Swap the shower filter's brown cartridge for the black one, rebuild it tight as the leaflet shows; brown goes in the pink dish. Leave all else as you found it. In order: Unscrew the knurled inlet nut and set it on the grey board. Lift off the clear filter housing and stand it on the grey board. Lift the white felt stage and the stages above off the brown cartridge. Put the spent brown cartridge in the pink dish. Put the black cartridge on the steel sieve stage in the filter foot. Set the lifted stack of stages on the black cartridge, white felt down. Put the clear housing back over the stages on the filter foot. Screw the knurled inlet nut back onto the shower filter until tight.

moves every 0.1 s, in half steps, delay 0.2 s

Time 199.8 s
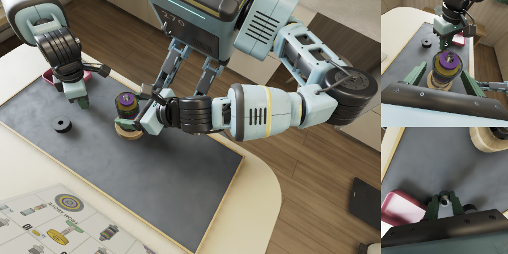C561 R443655346500600500537500407027e401595411 L477630330426558535543500590084e592582317

hold
hold
hold
R501502502500500500523 L500500500500500500461
hold
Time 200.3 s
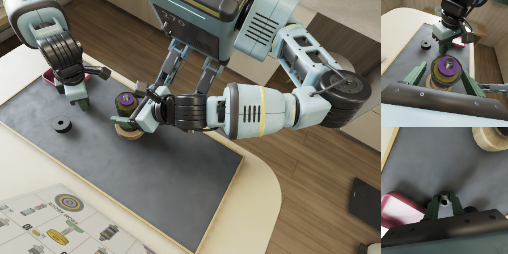C561 R443655346500600500537500407027e401595411 L476630330426558535543500590084e592583317

hold
hold
hold
hold
hold
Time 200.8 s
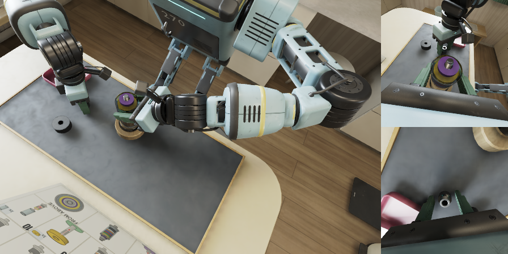C561 R443656346500600500537500407050e401595411 L476630330426558535543500590057e592583317

hold
R499474498 L500484500
R500450500500502500500 L500464500
R500444500500512500500 L500434500
R501454502500524500500e503470500 L500414500
R500458500500532500500 L500402500
R500462500500532500500 L501400502
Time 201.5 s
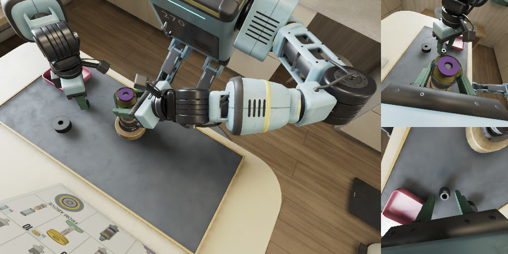C561 R443647346500600500531500405050e401590411 L476620330426558535543500590057e593577319

R500468500500526500500 L500402500
R500480500500522500500 L500414497
R500488500500526500500 L498430476500494500500
R500496500500530500500 L498452452500484500500
R502500499500522500500 L497476423501474502500
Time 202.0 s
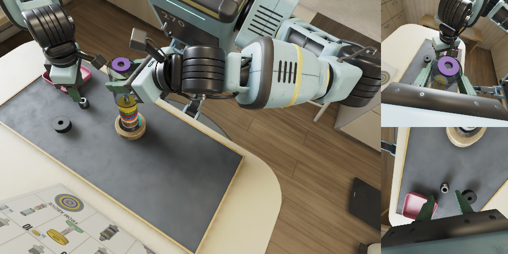C561 R443639346500600500506500400050e401586412 L476595329426558534542500591057e593567322

L498496402501468502500
L498522399500466500500
L497544410500468500500
L498570436500478500500
L499592462500488500500
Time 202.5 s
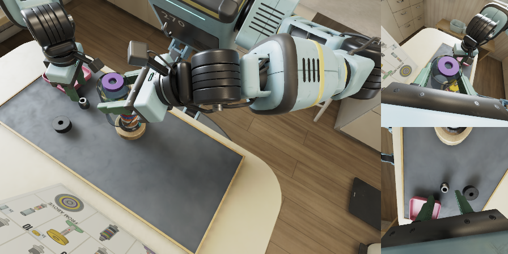C561 R443638346500600500493500400050e402586411 L476593307419557515518500598057e593566323

L500602482498494501500
L500602494
L501602502
L501600502
L500588500
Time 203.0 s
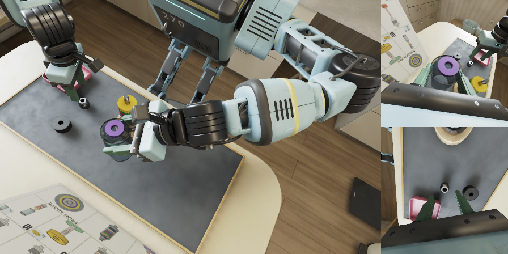C561 R443638346500600500493500400050e402586411 L475618300418557508509500600057e593576319

L500568500
L500546500
L500530500
L500514500
L500504500502500499525
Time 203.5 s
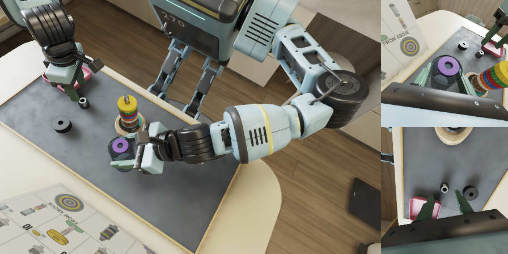C561 R443638346500600500493500400050e402586411 L476637300418557508510500600057e591584317

hold
L500500500500500500500
hold
hold
hold
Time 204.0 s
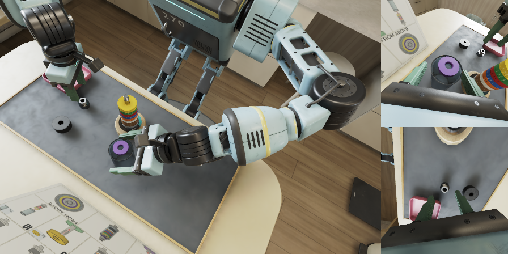C561 R443638346500600500493500400050e402586411 L476638300418557508510500600082e591585316

R510498497495506488520 L526492499
R523496493492512478500 L551482498500500500488
R532494491489516472500 L569474507500506500500
R533494490488518468500 L572472523500512500500
R532496488487518466500 L547476549500522500500e549512514
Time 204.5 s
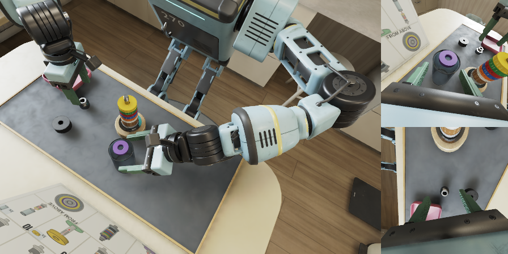C561 R447637345513599495486497401070e400588414 L485635300419557509511500599070e600584319

R533494490488518465500 L516478574500530500500e520512504
R532492488487518466500 L499484582500534500500
R532494488487518466500 L498486578500532500500
R534492487487518466500 L500488561500526500500
R534490487488516468500 L500490543500518500500
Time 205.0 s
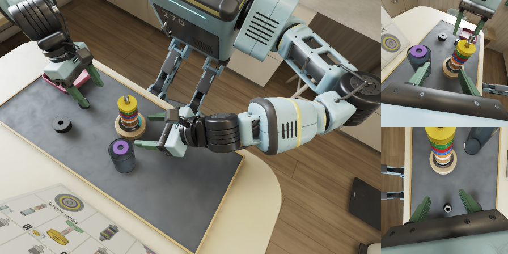C561 R456636341540589479467493406070e395595420 L491630318423557529535500594070e607586320

R532490488488518468500 L500496521
R532490488488518465500
R531490490488518465500
R529490488488518468500e493528519
R526492491489514472500e493524519
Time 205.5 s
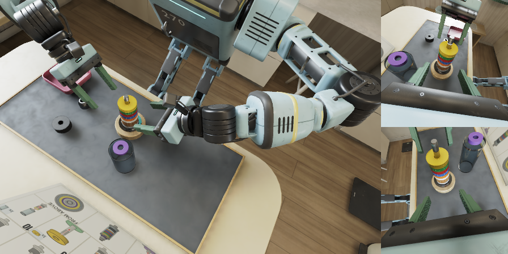C561 R465633338560570462450496413070e392604425 L491628323426557535543500591070e606586320

R519492492492512478500e495518515
R512494495494506487500
hold
hold
hold
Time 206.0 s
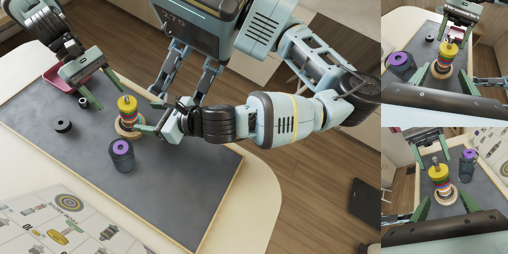C561 R469631337567557453442500418070e391608428 L491628323426557535542500591070e606586320

L479514510
L460526518
L451530523
L453526522500500500500
R500500500 L459520520
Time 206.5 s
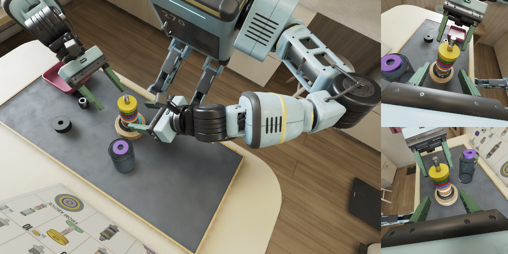C561 R469631337567557453443500418070e391608428 L484633326426557535543500590070e599586318

L466512516
L481506508
hold
L500500500
L500500500500500500464
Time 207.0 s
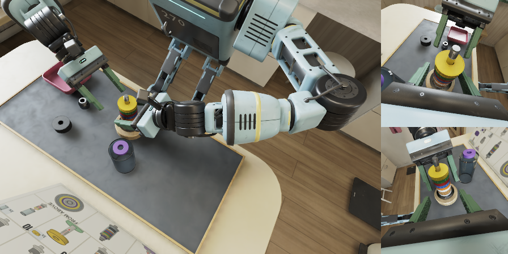C561 R469631337567557453443500418070e391608428 L477636330426557535543500590070e592586316

hold
hold
hold
hold
hold
